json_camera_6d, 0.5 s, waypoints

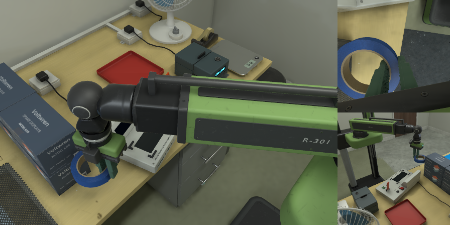R -155 149 744, 1 68 74, 93 26 -25, 18. Camera 1540, 0 -68 -74
{"arm": {"position": [-0.155, 0.149, 0.744], "rotation": [0.361, -0.688, 0.629, 0.933, 0.261, -0.250], "gripper": 0.018}}

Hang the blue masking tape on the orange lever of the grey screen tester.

{"arm": {"position": [-0.155, 0.126, 0.719], "rotation": [0.361, -0.688, 0.630, 0.932, 0.262, -0.249], "gripper": 0.000}}
